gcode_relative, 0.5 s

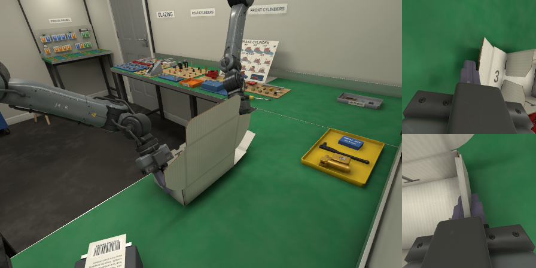R 224 -73 35, 54 4 -84, -1 -100 -5, 13. L 226 305 59, 53 -34 -78, 0 -92 40, 0. Base. Camera 651 -334 498, -63 59 -50, 71 70 -6

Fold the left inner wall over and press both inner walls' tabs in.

T1 G91 G1 X0.2 Y1.6 Z0.0 A-3.1 B0.1 C-0.1 S9.2
T2 G91 G1 X-0.6 Y-32.1 Z49.1 A3.1 B0.1 C0.0 S36.0
